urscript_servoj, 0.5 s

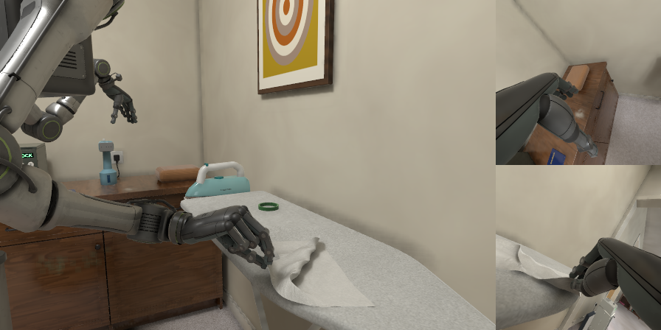R joints -47 11 111 -79 -72 116, 100 -606 934, 13 -74 -66, 5 -66 75, 0, tips 17 42 149, 28 58 149, 7 58 150, -11 49 69, -25 48 63. L joints 42 18 102 15 -105 14, 729 266 1195, 0 0 -100, -100 0 0, 114, tips 18 13 147, 25 -124 148, 5 -124 149, -15 -125 145, -33 -123 122. Torso joints 941. Camera -483 -795 1205, 92 35 -15, 35 -93 -1
servoj([-0.8167, 0.1933, 1.9432, -1.3777, -1.2496, 2.0301]) # right
rq_move(255) # right
set_thumb([0.017, 0.042, 0.149]) # right
set_index([0.028, 0.058, 0.149]) # right
set_middle([0.007, 0.058, 0.150]) # right
set_ring([-0.011, 0.049, 0.069]) # right
set_little([-0.025, 0.048, 0.063]) # right
servoj([0.7290, 0.3070, 1.7760, 0.2533, -1.8294, 0.2490]) # left
rq_move(0) # left
set_thumb([0.018, 0.013, 0.147]) # left
set_index([0.025, -0.124, 0.148]) # left
set_middle([0.005, -0.124, 0.149]) # left
set_ring([-0.015, -0.125, 0.145]) # left
set_little([-0.033, -0.123, 0.122]) # left
set_torso([0.941])

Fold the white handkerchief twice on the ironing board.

servoj([-0.9181, 0.6161, 2.2031, -0.7582, -1.4048, 2.0079]) # right
set_thumb([0.019, 0.054, 0.146]) # right
set_index([0.027, 0.054, 0.148]) # right
set_middle([0.007, 0.053, 0.147]) # right
set_ring([-0.012, 0.051, 0.068]) # right
set_little([-0.026, 0.049, 0.062]) # right
servoj([0.7293, 0.3068, 1.7747, 0.2530, -1.8287, 0.2485]) # left
